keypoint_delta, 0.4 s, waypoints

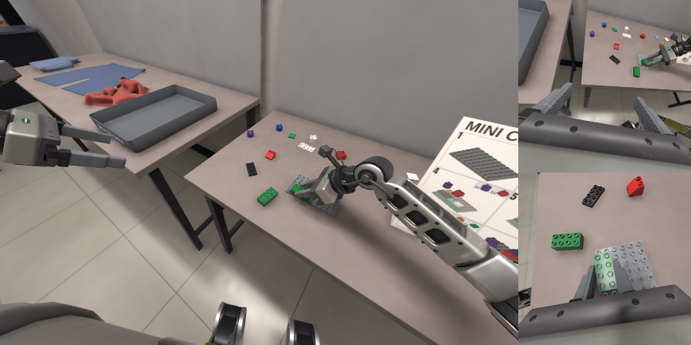R 134 428 339, -52 77 38, 58 0 81, 30. L -305 225 285, 58 65 50, 69 -6 -72, 110. Base. Camera 457, 0 72 70, 100 0 0

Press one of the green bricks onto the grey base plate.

R498519499511506501499507485 L500500501500501500501501500 B500500500
